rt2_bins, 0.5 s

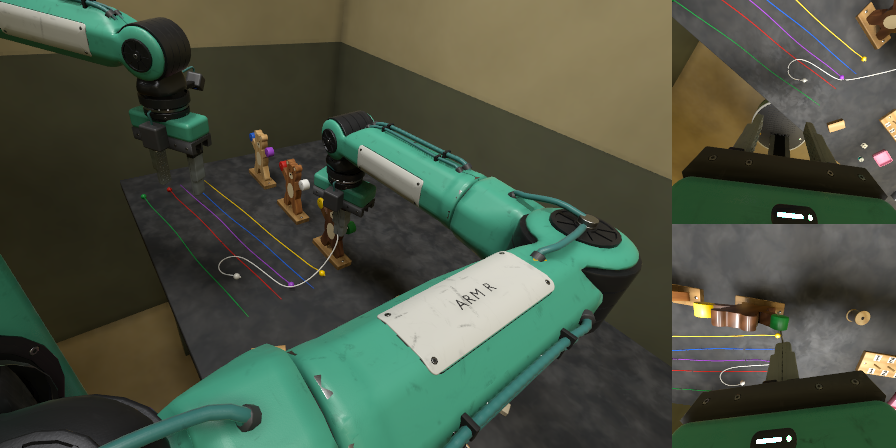R 642 -189 139, 7 -1 -100, -26 -97 -1, 0. L 497 61 250, 0 -1 -100, -1 -100 1, 60. Camera 81 -345 596, 76 23 -61, 35 -93 10

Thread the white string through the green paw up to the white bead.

0 135 126 125 128 128 128 255 128 128 128 128 128 128 116
